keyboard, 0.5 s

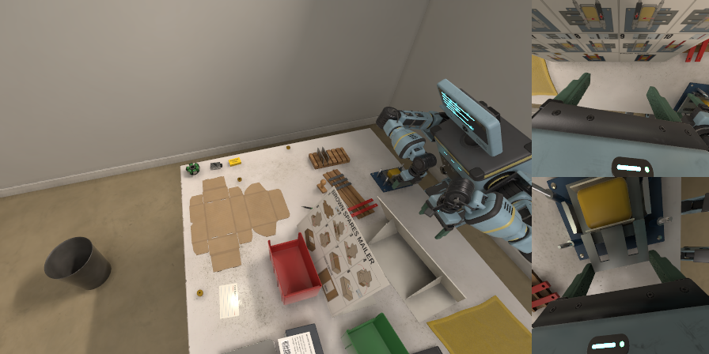R 688 1050 843, -3 98 17, 97 -1 24, 96. L 615 886 510, 0 100 1, -15 -1 99, 100. Base. Camera 1107, -2 75 66, 100 3 0

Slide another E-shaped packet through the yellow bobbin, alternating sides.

R> a1 w4 x14
